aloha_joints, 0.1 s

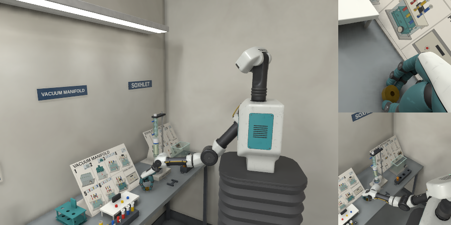R joints 33 -4 50 3 -47 -11, 614 -175 17, 0 0 -100, 98 18 0, 22, tips 16 26 124, 24 63 125, 6 64 125, -10 40 61, -21 39 55. Torso joints 455. Base. Camera 90 1046 766, 28 -94 -19, -96 -29 -1
[0.574, -0.065, 0.877, 0.061, -0.818, -0.193, 0.23, 0.016, 0.026, 0.124, 0.024, 0.063, 0.125, 0.006, 0.064, 0.125, -0.010, 0.040, 0.061, -0.021, 0.039, 0.055, 0.455, 0.000, 0.000, 0.000]

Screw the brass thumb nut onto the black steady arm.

[0.562, -0.066, 0.959, 0.056, -0.887, -0.188, 0.08, 0.016, 0.037, 0.122, 0.023, 0.058, 0.124, 0.006, 0.058, 0.123, -0.010, 0.040, 0.058, -0.021, 0.039, 0.053, 0.455, 0.000, 0.000, 0.000]
